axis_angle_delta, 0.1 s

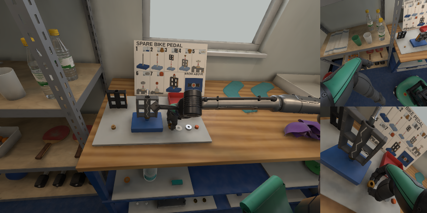R 452 -294 874, 0 1 -100, 93 -38 -1, 17, tips 16 31 124, 24 64 125, 7 60 125, -10 43 56, -22 42 51. L 401 346 1209, -31 -29 -91, -95 13 29, 96, tips 15 12 123, 21 -106 124, 4 -106 125, -13 -107 122, -28 -104 102. Base. Head -28 32. Camera 143 -42 1287, 67 -40 -63, -47 -88 7

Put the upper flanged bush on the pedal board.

right position: 0.0 0.0 0.0; rotation: 0.02 0.04 -1.00 0.3; gripper: 0.2; thumb: 0.0 0.6 -0.1; index: 0.0 -0.3 0.0; middle: 0.0 -0.2 0.0; ring: 0.0 -0.1 0.0; little: 0.1 -0.1 0.0
base: 0.0 0.0 0.0
